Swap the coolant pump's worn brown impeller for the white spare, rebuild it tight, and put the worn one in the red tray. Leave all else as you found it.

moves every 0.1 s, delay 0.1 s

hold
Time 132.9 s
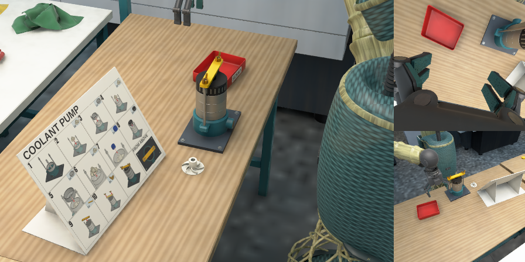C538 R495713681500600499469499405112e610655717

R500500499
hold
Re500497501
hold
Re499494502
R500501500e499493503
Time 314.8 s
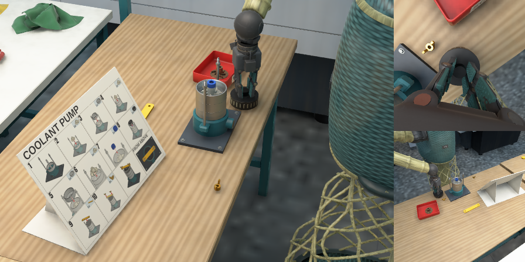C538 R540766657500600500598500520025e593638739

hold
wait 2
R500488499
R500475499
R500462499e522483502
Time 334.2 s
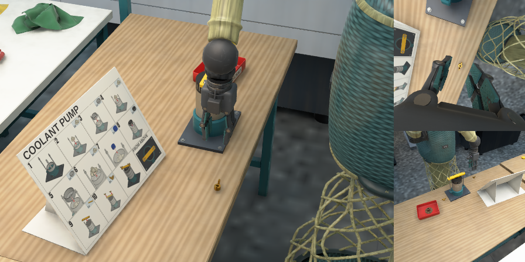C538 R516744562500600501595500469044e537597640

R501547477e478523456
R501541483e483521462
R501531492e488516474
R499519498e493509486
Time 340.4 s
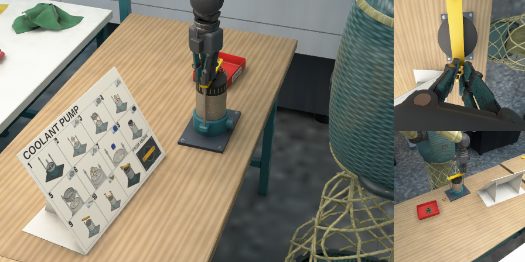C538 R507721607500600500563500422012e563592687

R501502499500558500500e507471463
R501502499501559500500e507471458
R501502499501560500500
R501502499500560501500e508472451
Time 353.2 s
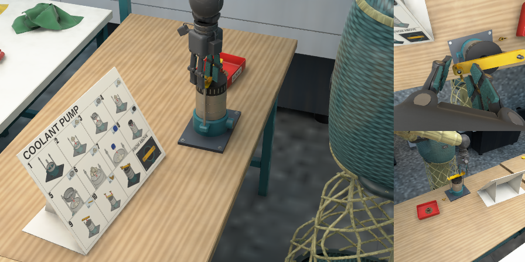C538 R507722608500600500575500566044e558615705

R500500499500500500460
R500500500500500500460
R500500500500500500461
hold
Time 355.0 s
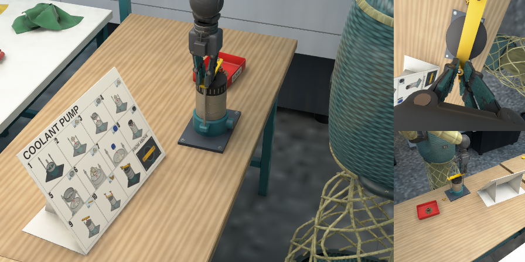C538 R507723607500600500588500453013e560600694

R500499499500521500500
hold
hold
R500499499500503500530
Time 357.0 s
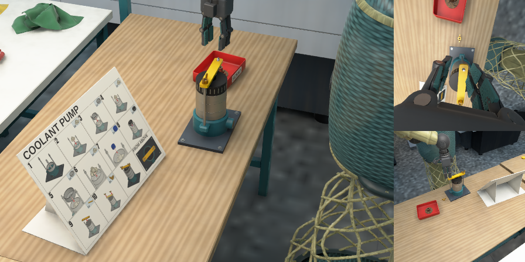C538 R516714648499600499587500451043e596608725

R507530534501493499500e513522520
R504541523501494500500e500522514
R502548511501494500500e487520508
R501550503501494500500e479519503
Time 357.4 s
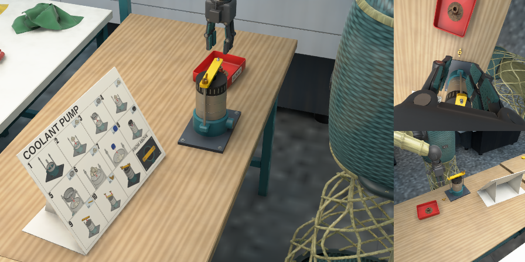C538 R519730659500600499591500459043e598618732

R501551500501494500500e475519501
R501550499500495500500e475519500
R500548499500496500500e475520500
R500546500500496501500e476520498
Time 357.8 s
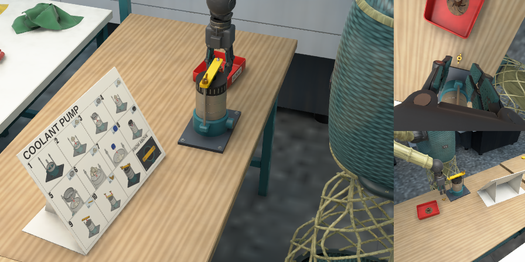C538 R519752659501600500594499466043e587626732

R500536500e482516499
R501523499e488512499
R500511499e494506499
R500503499e498502499
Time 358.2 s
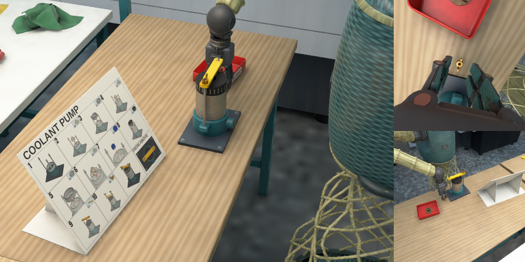C538 R519763659500600500595500468043e581631731

hold
hold
hold
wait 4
R500509499
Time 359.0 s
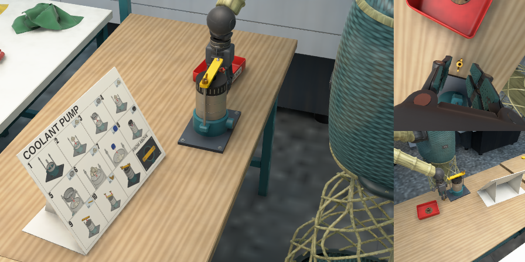C538 R519763659500600500595500468043e581631731

R500519499
R500524500e487514498
R500522500e489513499
R501515500e493510500
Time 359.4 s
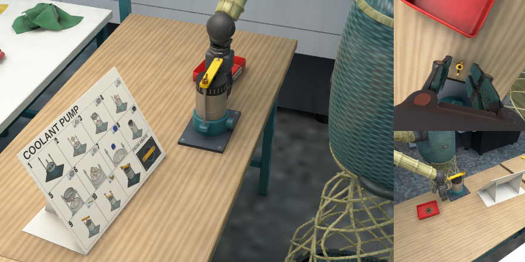C538 R519771659500600500595500468043e576636730

R500507500e496505499
Re499502500
hold
hold
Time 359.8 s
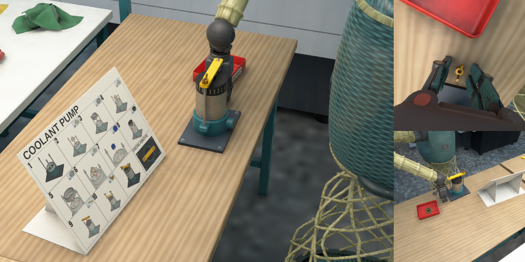C538 R519774659500600500595500468043e575637730

R500500499500500499460
R500500499500500499460
R500500500501500500460
R500499500501500500475
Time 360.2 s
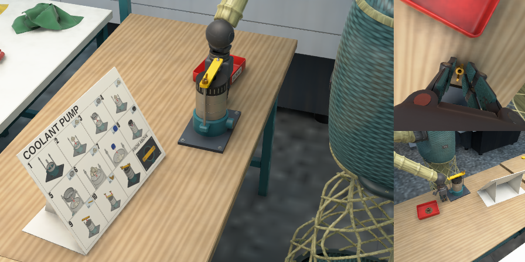C538 R519774659500600500595500468012e575637730

R500499499500500500500
hold
hold
hold
R500488500
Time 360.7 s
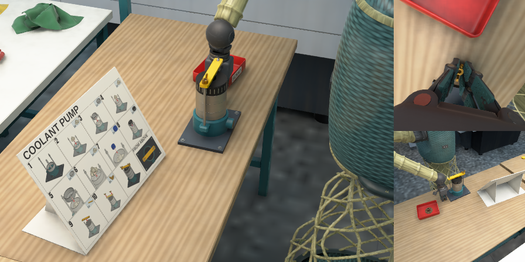C538 R519774659500600500595500468012e574637730

R500474500500499500500e515487503
R500460500500497500500e522481504
R501452499500495500500e525477503
R500448499500491500500e527476502
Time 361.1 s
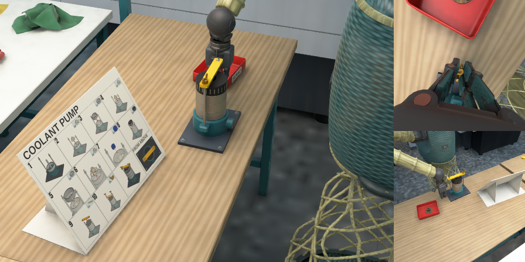C538 R519759659499600500596500472012e583629731

R499448499500486499500e526478501
R499446500500484499500e527481502
R500446499500483499500e526483502
R500447499500483499500e525485501
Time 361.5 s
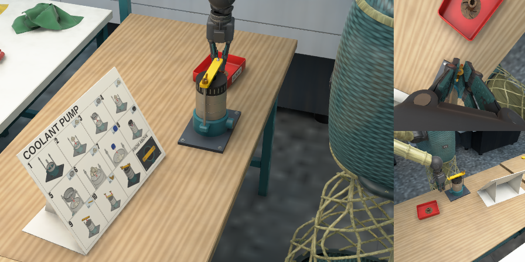C538 R519736659500600500600500494012e596621733

R499448498500482499500e522486500
R498451492500482499500e514486497
R498458483500481500500e504486493
R496473469501481500500e487486487
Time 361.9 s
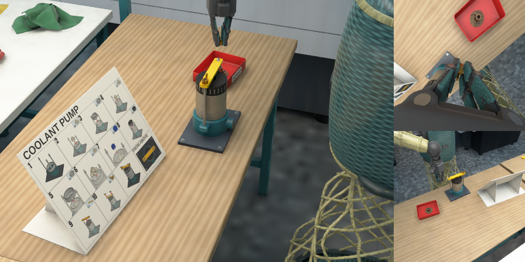C538 R519715656500600500598500521012e602615731

R495487458501482500500
R495500458500485499500
R496509466499489499500
R499516481499494500500
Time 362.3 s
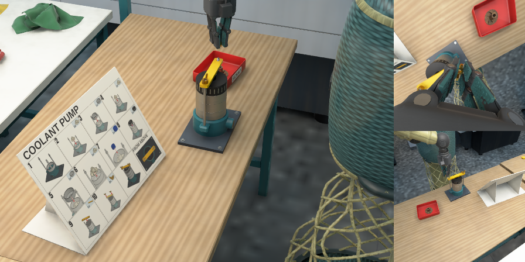C538 R517713639500600501590499543012e590609723

R500518494e488508500
R500513499499499500500e494508503
R500505499e498503501
hold
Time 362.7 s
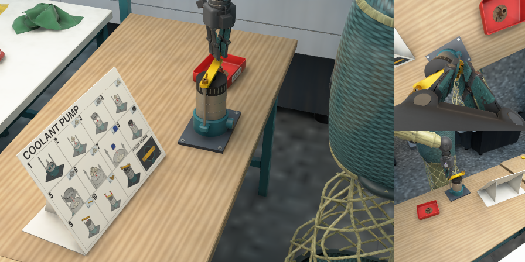C538 R517719638500600500589500545012e586611723

hold
R500502500
R500505500
R500506500
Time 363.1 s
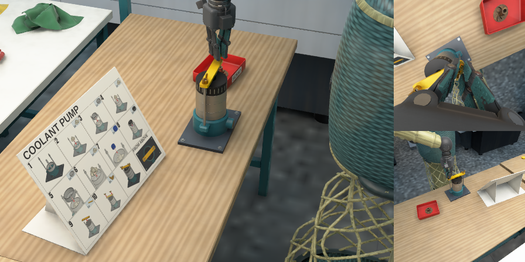C538 R517720638501600500589499545012e586612722

R499506499500504501500
R500505499500523501500e498494495
R500505499500543501500e499487490
R500505499500552501500e499482486
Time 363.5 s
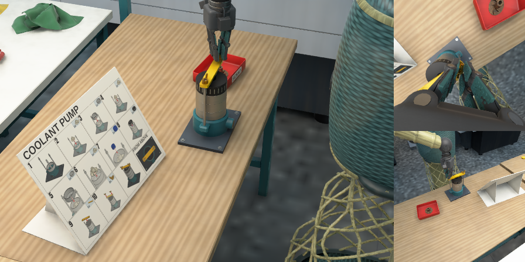C538 R517720638500600500599500514012e586608720

R500505499500555500500e499481484
R500505499500555500500e498479482
R500504499500555500500e499478480
R501504499500556500500e498476477
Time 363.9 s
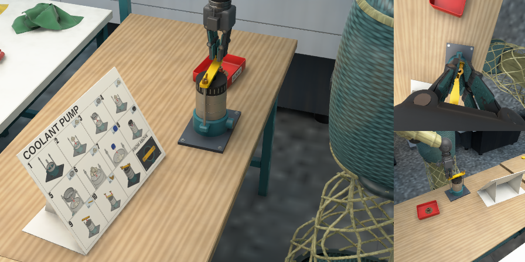C538 R517720638500600500578500438012e586599713

R501504499500557500500e498475474
R501504499500557500500e498474471
R501504499501557500500e497473467
R501504499500558500500e497472464
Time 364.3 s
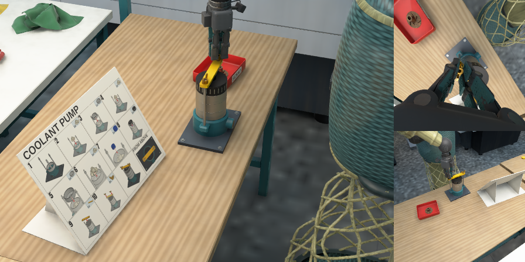C538 R517720638500600500505500400012e586588702

R501504499500559500500e497470459
R501503499501559500500e496470454
R501503499501560500500
R501503499500554500500e496475452
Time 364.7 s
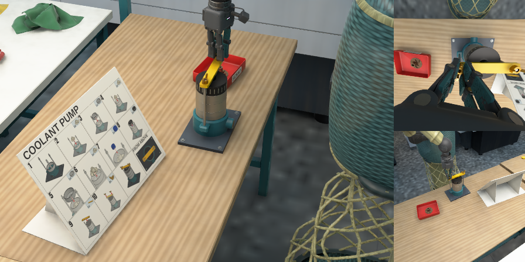C538 R517721638500600499426500433012e586575683

R501503499500531500500
hold
hold
R501503499500501500532
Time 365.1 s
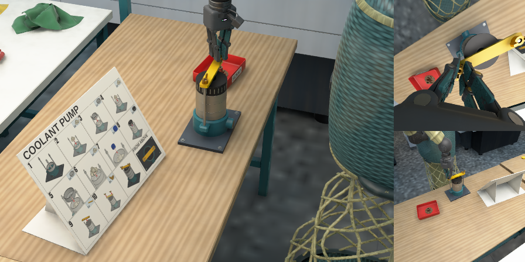C538 R517721637500600499411500455012e586572676

hold
hold
hold
hold
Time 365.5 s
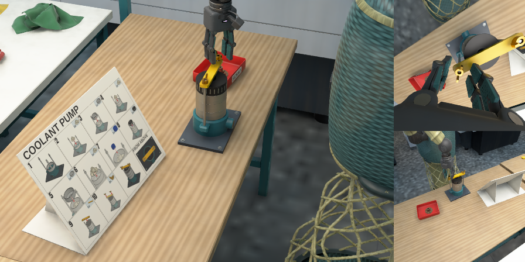C538 R517722637500600499410500456044e585572676

R497497509500497500500
R493495522501493500500e508508524
R494496527500492500500e510510528
R498499522500491499500e508509523
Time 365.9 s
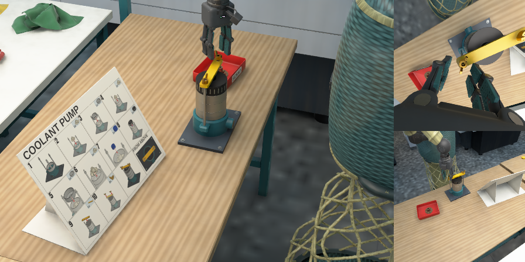C538 R515720645500600500414500449044e588574684

R505500516500491500500
R512500512501491500500
R515499509501491500500
R515500504500491500500
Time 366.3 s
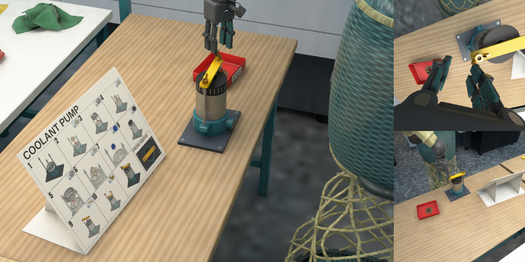C538 R519720651500600500422500437044e594576691

R516500494500491500500
R518500484500491499500e505497499
R521500478501491499500e504497497
R521500479500491500500e504496496
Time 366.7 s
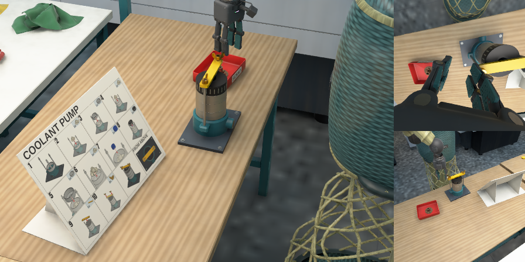C538 R527720646500600500431500427044e597575691

R515500483500491500500e502497497
R507500486500491500500e497500499
R497501485500491499500e491503499
R490500483499491499500e485505497
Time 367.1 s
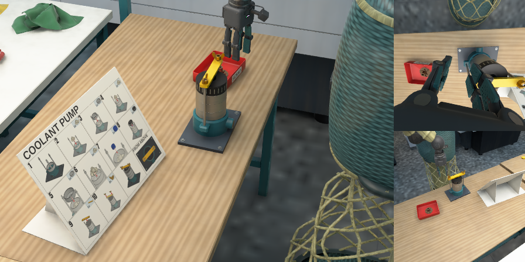C538 R530720639500600501442500419043e596575689

R485500487499491500500e485506499
R483500493500491500500e486508504
R479500503500491500500
R474501511500491500500
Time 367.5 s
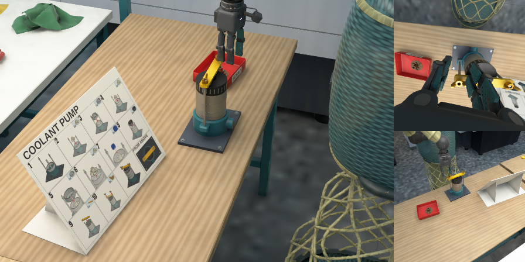C538 R523720636500600500453500412044e590578690

R470501514500491500500
R469500513500491500500e488517515
R475500512500491500500
R485500513500491500500
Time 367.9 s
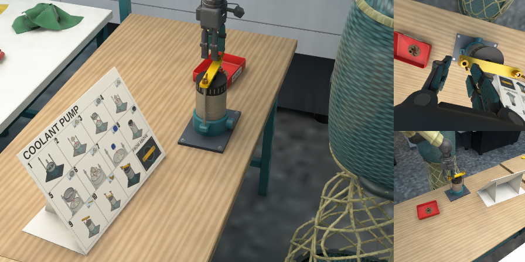C538 R511720642501600500466500406044e585585696

R494500516500491501500
R501500519500491501500
R505500517500491500500
R509500512500492500500e512506515
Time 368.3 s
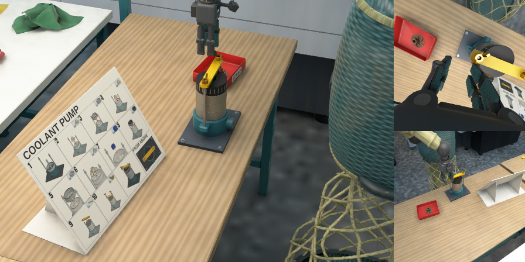C538 R510720649500600500479500402044e588588703

R516500505501491500500e513504512
R524500498501491500500
R529500496500491500500
R529500497500491500500
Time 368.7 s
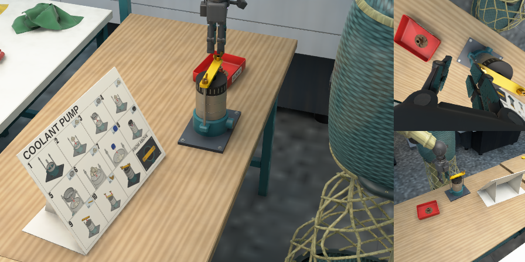C538 R519720650500600500492500400044e595589708

R523500497500491500500e514501508
R514500493500491499500e506503506
R507500486500491499500
R502500480500491499500
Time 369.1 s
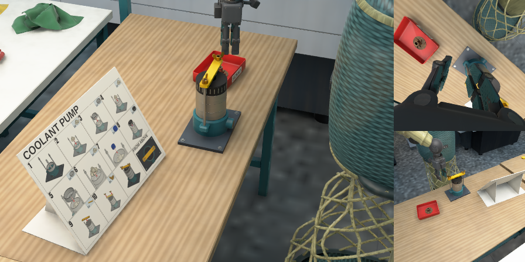C538 R526720647500600500506500400043e598589709

R497500480500491500500
R492500484500491500500
R482500489500491500500e482506497
R472500493500491500500e478510499
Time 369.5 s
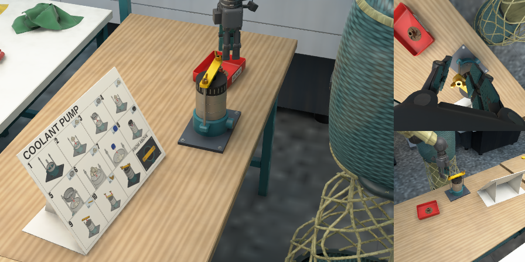C538 R523720640500600501520501402043e591589706

R467500492499491500500
R467500490499491500500
R473501493500491500500
R480500500500491501500
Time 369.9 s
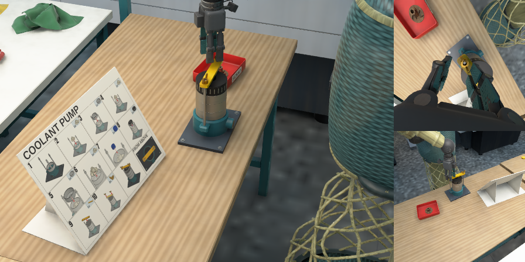C538 R509720637501600500533500406044e581593704

R486500509500491501500
R488500516500491501500e501512513
R493500517500491500500e505512516
R498500515500492500500e508509514
